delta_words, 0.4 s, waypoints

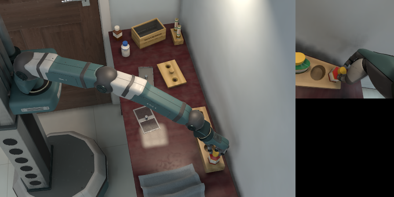R 279 1374 718, -2 100 -6, 97 1 -24, 12, tips 16 28 124, 15 64 125, 6 45 62. Base. Camera 2255, 0 81 59, 100 0 0

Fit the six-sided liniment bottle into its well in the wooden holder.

R down 24 near 3 cw 1 close 12t501511497i501490497m500500500 B500500500
